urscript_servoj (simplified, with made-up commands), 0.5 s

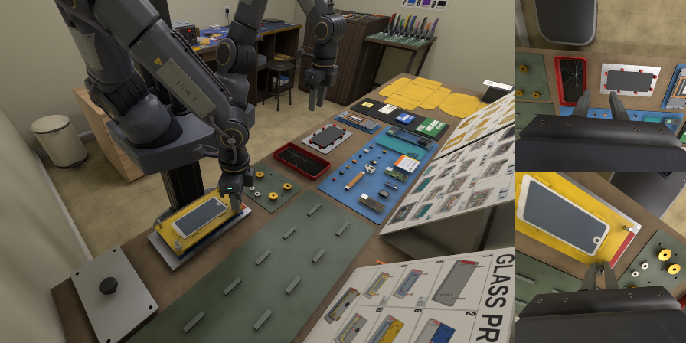R joints -9 43 5 112 -41 37 13, 414 -111 55, 0 0 -100, -58 81 0, 14. L joints 1 8 -10 120 -24 50 3, 349 301 172, 0 0 -100, 1 100 0, 35. Torso joints 511. Base. Camera 755 -377 533, -54 54 -65, 70 72 1
right: servoj([-0.1613, 0.7500, 0.0927, 1.9566, -0.7147, 0.6489, 0.2347])
right: rq_move(224)
left: servoj([0.0249, 0.1452, -0.1775, 2.0975, -0.4161, 0.8748, 0.0562])
left: rq_move(174)
set_torso([0.511])
set_base([0.000, 0.000, 0.0000])

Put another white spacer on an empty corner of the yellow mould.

right: servoj([-0.1610, 0.7313, 0.1027, 1.9579, -0.7025, 0.6680, 0.2259])
right: rq_move(189)
